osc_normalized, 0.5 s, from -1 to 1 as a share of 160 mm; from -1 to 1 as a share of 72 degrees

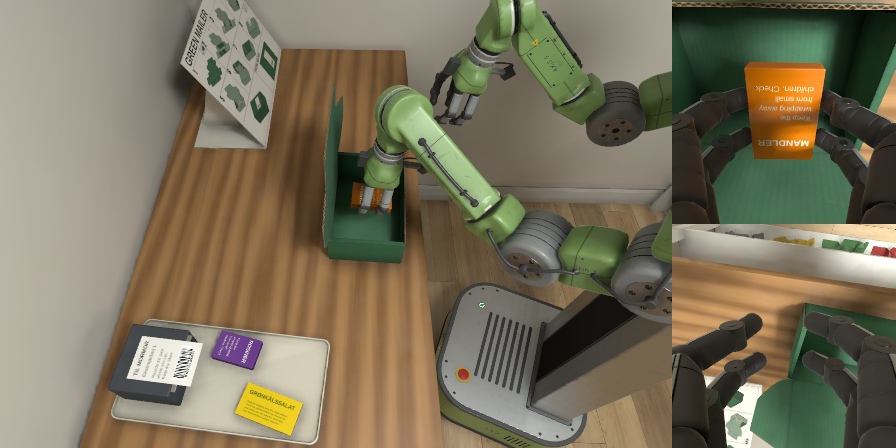R 440 -145 203, 26 0 -96, -48 87 -13, 32, tips 19 -24 146, 18 24 147, -18 24 146, -18 -24 146. L 519 76 121, 16 -3 -99, -31 95 -8, 50, tips 18 33 146, 18 -33 146, -18 -33 146, -18 33 146. Base. Camera 362 624 867, 22 -51 -83, -92 -40 0

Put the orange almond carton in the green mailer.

[0.000, -0.006, -0.001, 0.000, 0.000, 0.000, 0.49, 0.000, 0.000, 0.000, 0.000, 0.000, 0.000, 0.000, 0.000, 0.000, 0.000, 0.000, 0.000, 0.154, -0.410, -0.004, -0.001, -0.002, 0.001, 0.45, 0.000, 0.000, 0.000, 0.000, 0.000, 0.000, 0.000, 0.000, 0.000, 0.000, 0.000, 0.000, 0.000, 0.000, 0.000]
